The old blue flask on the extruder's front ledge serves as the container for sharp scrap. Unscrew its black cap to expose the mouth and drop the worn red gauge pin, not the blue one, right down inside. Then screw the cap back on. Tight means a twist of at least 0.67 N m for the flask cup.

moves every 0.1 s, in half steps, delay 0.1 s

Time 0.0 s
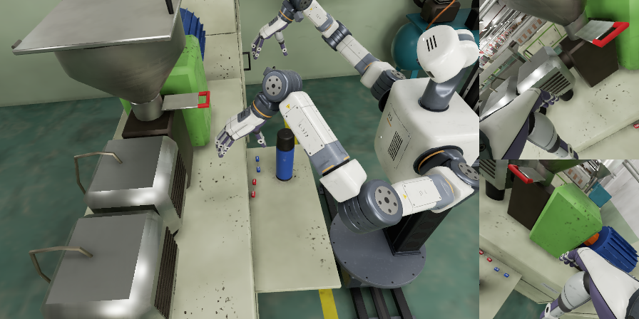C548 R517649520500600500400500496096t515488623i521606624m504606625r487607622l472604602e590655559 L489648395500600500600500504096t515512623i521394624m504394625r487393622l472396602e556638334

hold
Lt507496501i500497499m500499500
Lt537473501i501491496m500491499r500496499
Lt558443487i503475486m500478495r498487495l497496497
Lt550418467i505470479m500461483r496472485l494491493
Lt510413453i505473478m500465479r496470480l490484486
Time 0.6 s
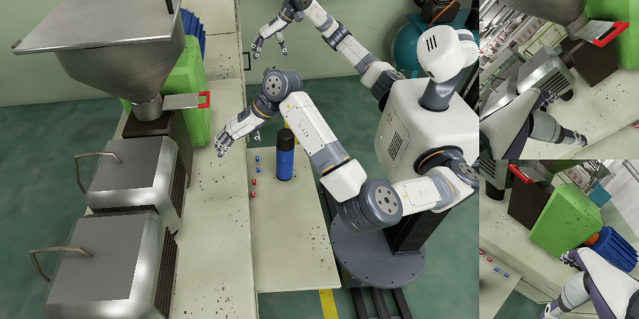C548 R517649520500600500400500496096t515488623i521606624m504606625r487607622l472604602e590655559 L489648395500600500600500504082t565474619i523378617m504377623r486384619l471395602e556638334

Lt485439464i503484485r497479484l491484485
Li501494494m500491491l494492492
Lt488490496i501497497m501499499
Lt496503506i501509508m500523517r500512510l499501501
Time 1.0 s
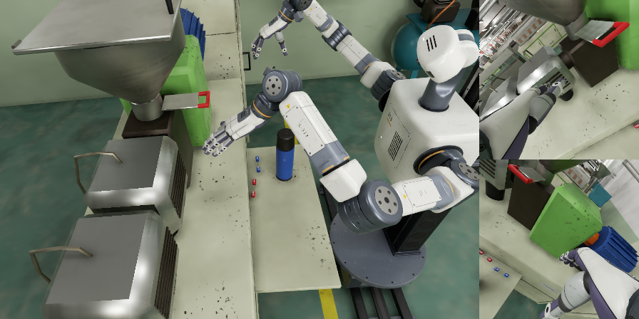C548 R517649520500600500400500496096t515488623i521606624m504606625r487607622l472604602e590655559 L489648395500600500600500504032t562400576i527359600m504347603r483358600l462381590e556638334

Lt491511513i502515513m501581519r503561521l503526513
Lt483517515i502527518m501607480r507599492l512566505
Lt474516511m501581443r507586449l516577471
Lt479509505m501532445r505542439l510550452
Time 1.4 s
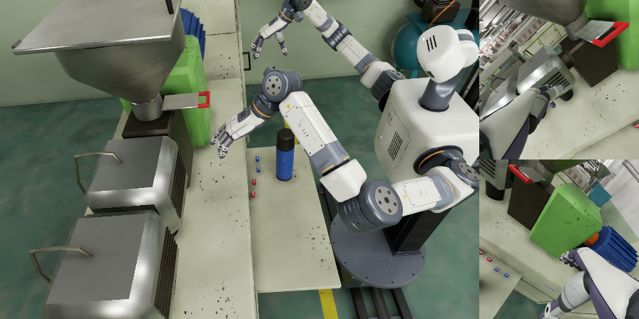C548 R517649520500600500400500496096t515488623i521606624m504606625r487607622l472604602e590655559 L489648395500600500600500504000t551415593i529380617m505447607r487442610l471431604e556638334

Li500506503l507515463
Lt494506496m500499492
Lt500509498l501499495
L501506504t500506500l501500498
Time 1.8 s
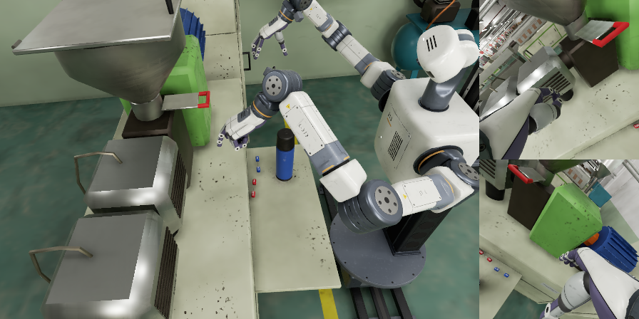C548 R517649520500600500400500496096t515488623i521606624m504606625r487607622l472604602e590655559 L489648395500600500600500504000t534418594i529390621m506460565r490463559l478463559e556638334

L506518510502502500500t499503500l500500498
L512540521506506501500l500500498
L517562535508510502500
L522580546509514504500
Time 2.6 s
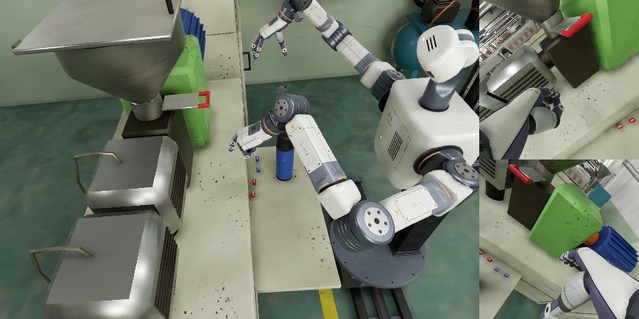C548 R517649520500600500400500496096t515488623i521606624m504606625r487607622l472604602e590655559 L496672409497599510599504491000t533422594i529390621m505460564r490463559l478463555e553654329

L526600555512514503500e493562494
L526600555513516505500e494562499
L526600555513516505500
L525600553512514503500
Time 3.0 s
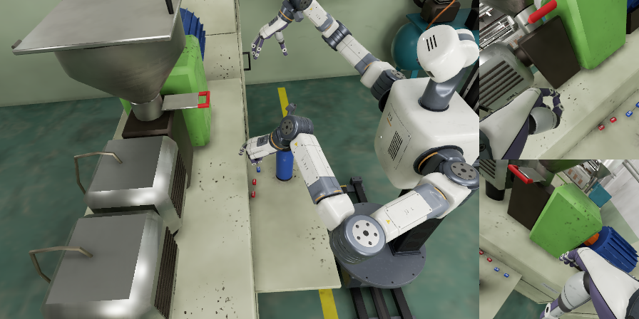C548 R517649520500600500400500496096t515488623i521606624m504606625r487607622l472604602e590655559 L501692420496598519598508480000t533422594i529390621m505460564r490463559l478463555e552667328

L523602551510514502500
L517604549509512504500
L512606546509510504500e501568513
L508608543510510502500e502564517
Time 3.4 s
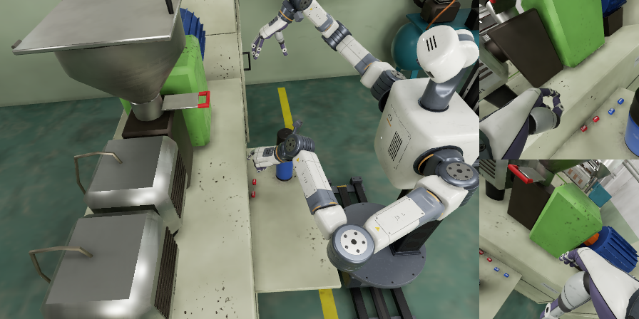C548 R517649520500600500400500496096t515488623i521606624m504606625r487607622l472604602e590655559 L505713431495597526595512472000t533422594i529390621m505460564r490463559l478463555e551681331

L505610538508508502500
L500612535506508501500
L497612532505506503500
L492612527505504503500e513566526
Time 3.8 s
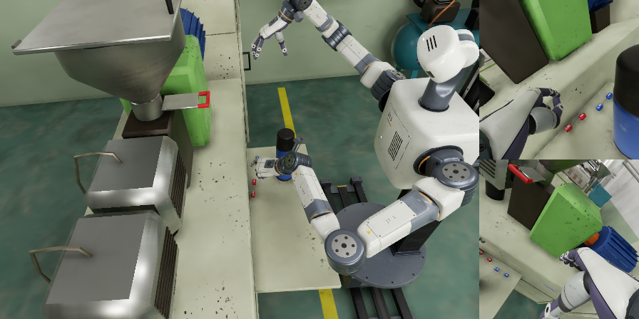C548 R517649520500600500400500496096t515488623i521606624m504606625r487607622l472604602e590655559 L506735439496595531593515467000t533422594i529390621m505460564r490463559l478463555e553695336

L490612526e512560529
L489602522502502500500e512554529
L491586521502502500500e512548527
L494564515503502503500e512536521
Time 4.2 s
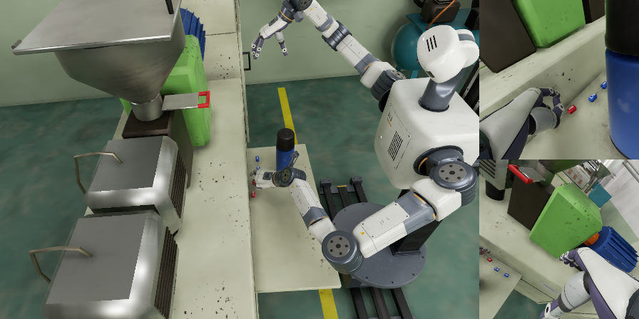C548 R517649520500600500400500496096t515488623i521606624m504606625r487607622l472604602e590655559 L504757444496594533592516465000t533422594i529390621m505460564r490463559l478463555e555706342

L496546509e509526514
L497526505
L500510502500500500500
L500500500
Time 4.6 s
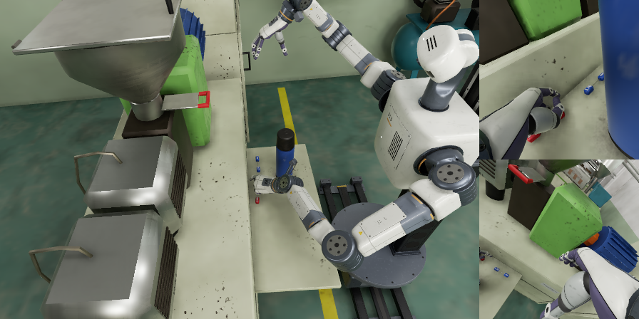C548 R517649520500600500400500496096t515488623i521606624m504606625r487607622l472604602e590655559 L503766446495594534592517465000t533422594i529390621m505460564r490463559l478463555e556710344

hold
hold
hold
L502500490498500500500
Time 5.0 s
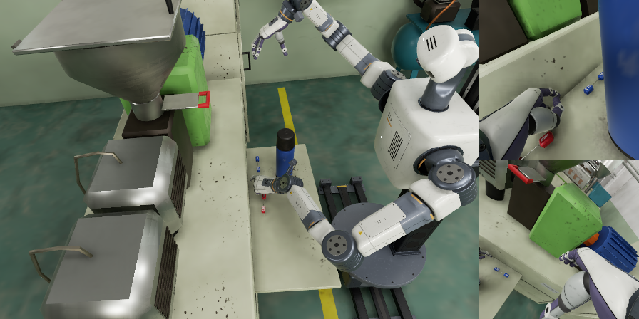C548 R517649520500600500400500496096t515488623i521606624m504606625r487607622l472604602e590655559 L503765446495594534592517465000t533422594i529390621m505460564r490463559l478463555e556710344

L507502479492498498500
L514504458487494495500
L520504441481492494500
L525506430477492493500
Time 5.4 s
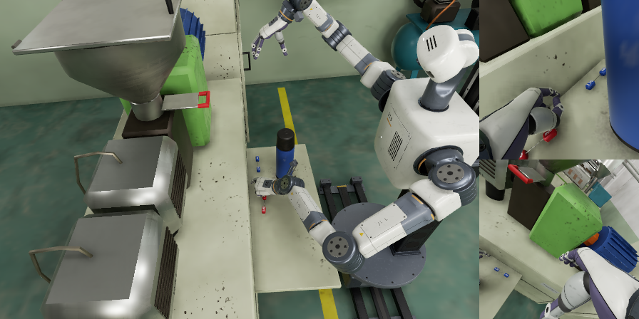C548 R517649520500600500400500496096t515488623i521606624m504606625r487607622l472604602e590655559 L505766440497596528593513466000t533422594i529390621m505460564r490463559l478463555e557708339

L528508431477492493500e504476464
L534512450483494494500
L537510474
L543508492496500499500
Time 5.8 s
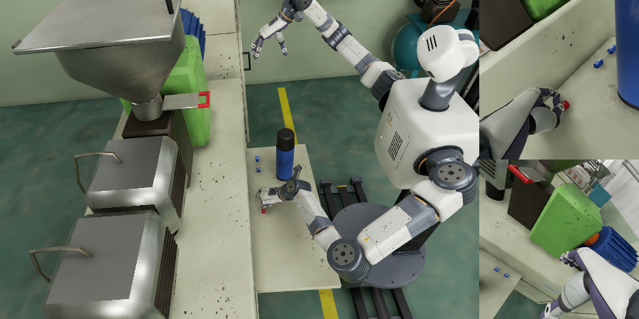C548 R517649520500600500400500496096t515488623i521606624m504606625r487607622l472604602e590655559 L512768428499599515595505470000t533422594i529390621m505460564r490463559l478463555e559706333

L544504498
L546502498
L542500495
L535498492
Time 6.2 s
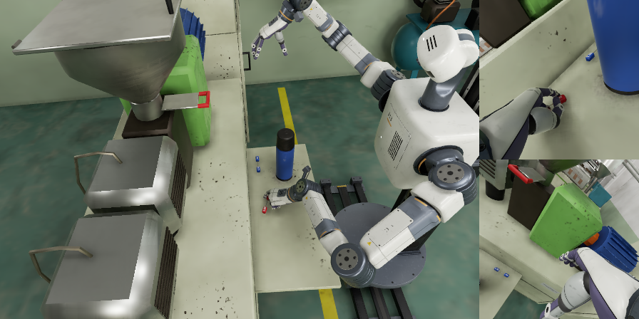C548 R517649520500600500400500496096t515488623i521606624m504606625r487607622l472604602e590655559 L521769427499599514595505470000t533422594i529390621m505460564r490463559l478463555e561708331

L527498492e507500487
L515490495506498499500e505494487
L504476501513498499500
L498462508523496497500
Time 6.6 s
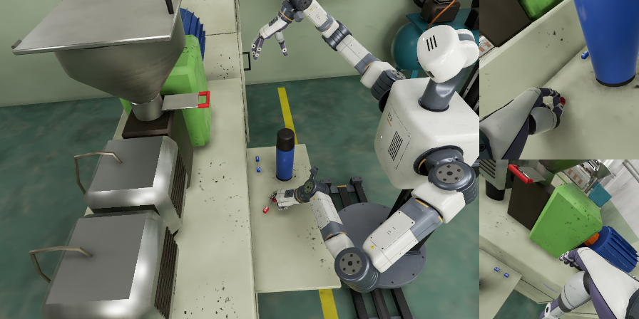C548 R517649520500600500400500496096t515488623i521606624m504606625r487607622l472604602e590655559 L525767426499599516595506470000t533422594i529390621m505460564r490463559l478463555e563707328

L498454516532494493500
L499456520535494492500
L500462525537494490500
L500468527537494490500
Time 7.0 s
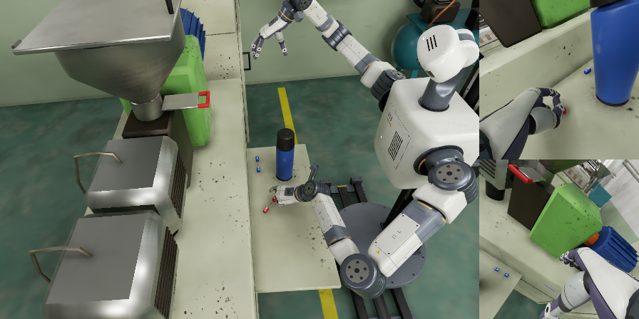C548 R517649520500600500400500496096t515488623i521606624m504606625r487607622l472604602e590655559 L525758430502593537597507475000t533422594i529390621m505460564r490463559l478463555e567708324

L500468527538494488500
L500468527537494490500e516514491
L500468527537494490500
L502470525537494490500
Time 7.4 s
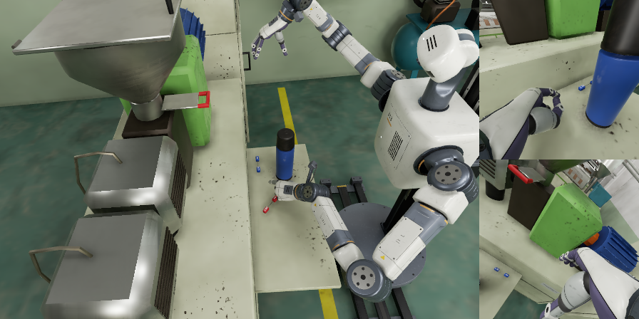C548 R517649520500600500400500496096t515488623i521606624m504606625r487607622l472604602e590655559 L525751436507579560598506481000t533422594i529390621m505460564r490463559l478463555e570712322

L502470527540494489500
L502472527538494488500
L502470527537494490500
L500474525533494491500
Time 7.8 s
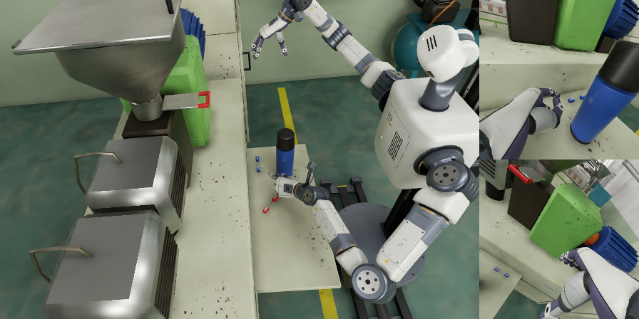C548 R517649520500600500400500496096t515488623i521606624m504606625r487607622l472604602e590655559 L526744442510560579599502486000t533422594i529390621m505460564r490463559l478463555e575718323

L502480519524494493500
L502488511515496495500
L501496504
hold
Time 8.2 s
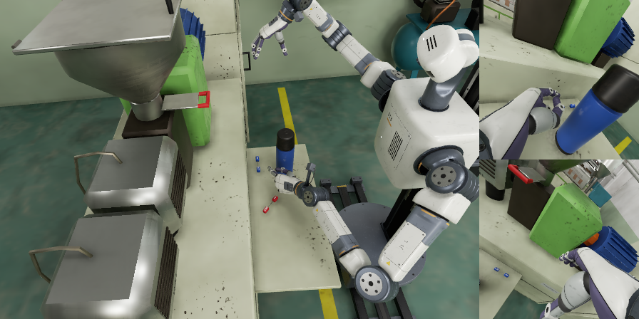C548 R517649520500600500400500496096t515488623i521606624m504606625r487607622l472604602e590655559 L526740446509547588599500490000t533422594i529390621m505460564r490463559l478463555e578723325

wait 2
Lt500502503i499500500m500500501
Lt499515515i497501501m500503511r500502504l500500501
Lt493544531i495503502m500490541r499500528l502505511
Lt487570528i494504502m499459556r498472558l500494540
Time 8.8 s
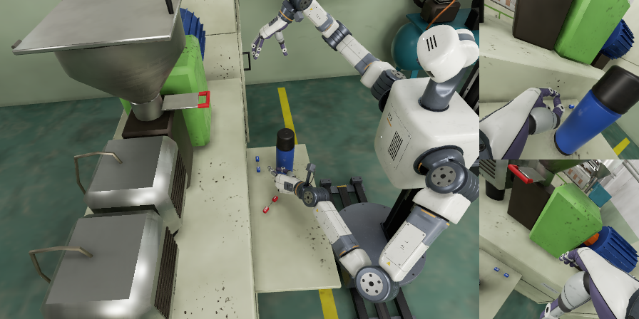C548 R517649520500600500400500496096t515488623i521606624m504606625r487607622l472604602e590655559 L526740446509547588599500490000t533430603i527390622m505462571r491464562l478463555e578723325

Lt487567515i495504502m499435546r497443557l496460552
Lt488549500i497502501m499445521r498438532l493429533
Lt493526495m499471503l495443509
Lm500489499r500483499l496470493
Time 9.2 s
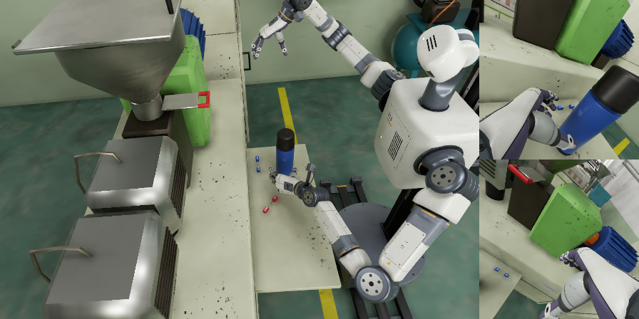C548 R517649520500600500400500496096t515488623i521606624m504606625r487607622l472604602e590655559 L526740446509547588599500490093t517504625i521394624m504400626r488409624l474413609e578723325

Lr500489498l499490495
Lr500492499
Rr500499500 Lt500501500l500498499
Ri501500500m501500500r500480501l501492504
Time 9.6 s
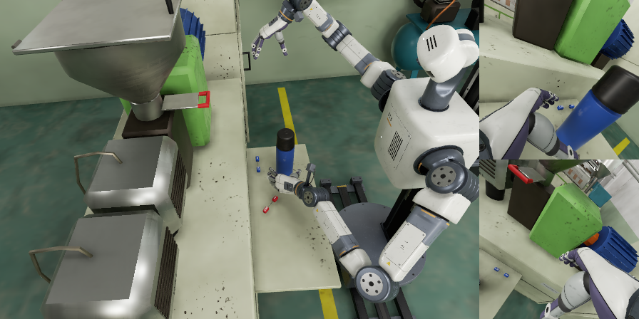C548 R517649520500600500400500496096t515488623i521606624m504606625r487607622l472604602e590655559 L526740446509547588599500490096t515512623i521394624m504394625r488394622l472396602e578723325

Ri502500500m502500500r501448487l503463506
Ri502500500r502438457l507439486
Rr502459447l506447460
Rr502486461l505474456
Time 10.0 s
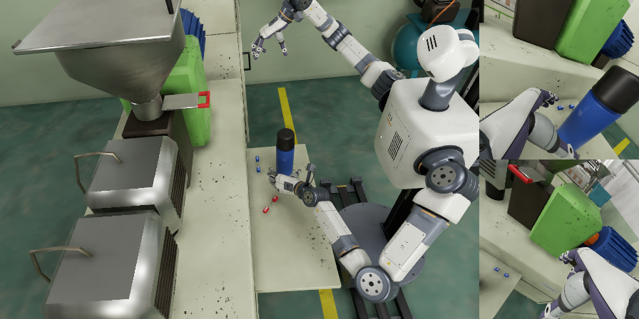C548 R517649520500600500400500496096t515488623i523605624m506606625r489545594l476551600e590655559 L526740446509547588599500490096t515512623i521394624m504394625r487393622l472396602e578723325

Rr501498487
Rr500500498
Rr500500498
R500500498498500500500r500501497l500500498
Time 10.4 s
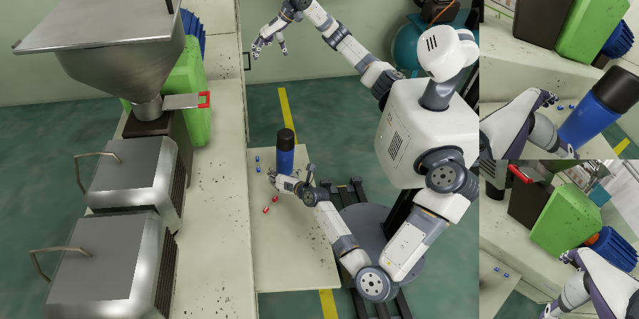C548 R517649520500600500400500496096t515488623i523606624m506606625r490540569l479539563e590655559 L526740446509547588599500490096t515512623i521394624m504394625r487393622l472396602e578723325

R499502494496500499500r500500498
R499504487492500500500r500500499l500500498
R497506479485502501500r500500499l500500498
R497506470478502499500
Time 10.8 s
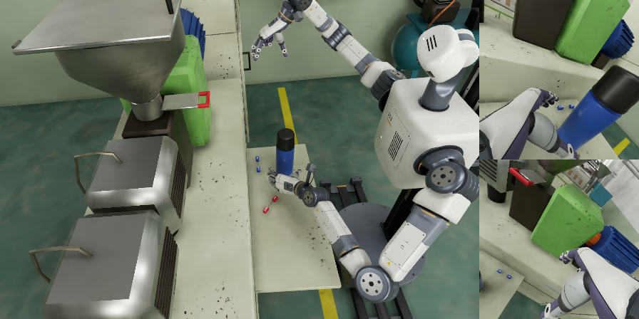C548 R517650517500600494400500497096t515488623i523606624m506606625r490540566l479539561e590656559 L526740446509547588599500490096t515512623i521394624m504394625r487393622l472396602e578723325

R498508463472502498500e507504504
R498508456468504495500e509502504
R501506451463506493500e511502505
R501504443455506492500e507506504
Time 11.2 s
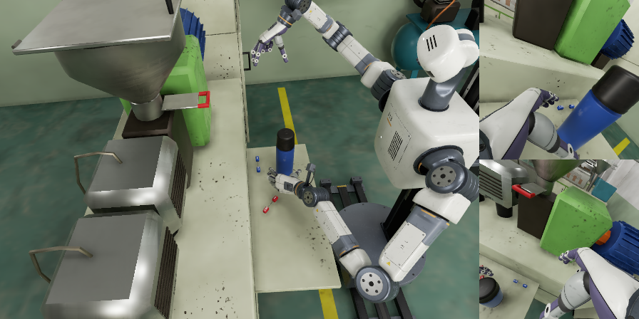C548 R517651507503596472400503499096t515488623i523606624m506606625r490540566l479539560e591656560 L526740446509547588599500490096t515512623i521394624m504394625r487393622l472396602e578723325

R504500439449508488500e507508504
R505496433442510482500e507508504
R508490432436514477500e509508504
R509482434431516472500e513506505
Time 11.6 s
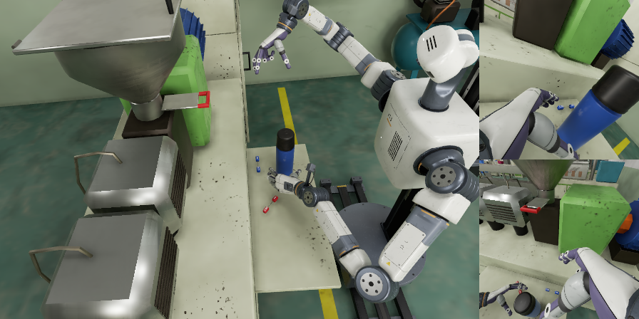C548 R518649492510577437401515503096t515488623i523606624m506606625r490540566l479539560e593658561 L526740446509547588599500490096t515512623i521394624m504394625r487393622l472396602e578723325

R511474437426516464500e517512508
R509464443421518459500e515508506
R504458449417522450500e517514508
R498452463415524441500e515510506
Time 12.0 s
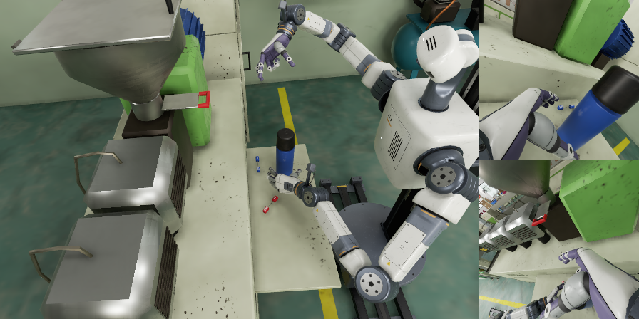C548 R520641479514529405410544500096t515488623i523606624m506606625r490540566l479539560e596660562 L526740446509547588599500490096t515512623i521394624m504394625r487393622l472396602e578723325

R489448475411522434500e515508506
R479444491406524427500
R468448505404524418500
R459456517402520411500
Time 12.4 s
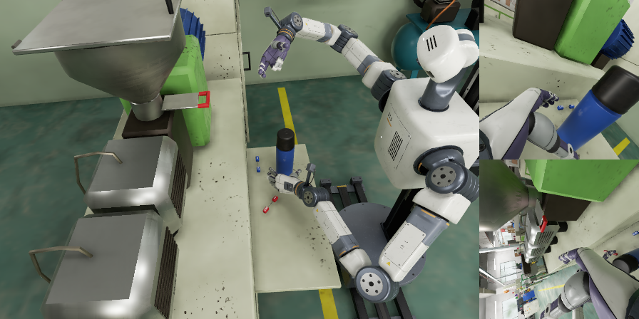C548 R515627476495462408440575473096t515488623i523606624m506606625r490540566l479539560e599662563 L526740446509547588599500490096t515512623i521394624m504394625r487393622l472396602e578723325

R449466527400518407500e512506503
R441480533401516403500e508500502
R437494535400514401500
R434512528400510399500
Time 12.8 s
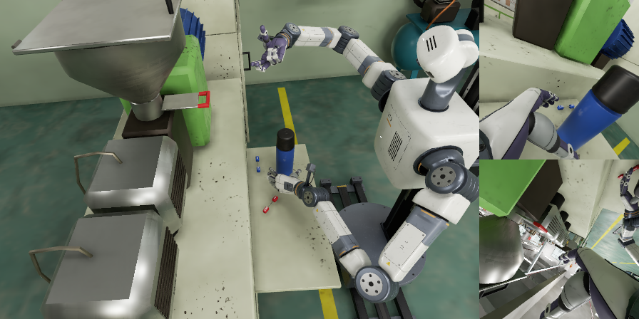C548 R502621484446431452485564424096t515488623i523606624m506606625r490540566l479539560e600663564 L526740446509547588599500490096t515512623i521394624m504394625r487393622l472396602e578723325

R434530518402508399500
R439544504406506402500
R446556492406506402500
R456566479408506401500
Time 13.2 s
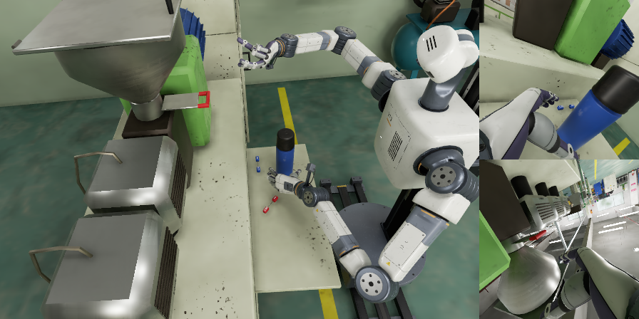C548 R487631488405468494506502400096t515488623i523606624m506606625r490540566l479539560e596662562 L526740446509547588600500490096t515512623i521394624m504394625r487393622l472396602e578723325

R467574466412508403500
R480580454417510405500e461480483
R490586444421514408500e456474477
R503582441426520411500e458466476
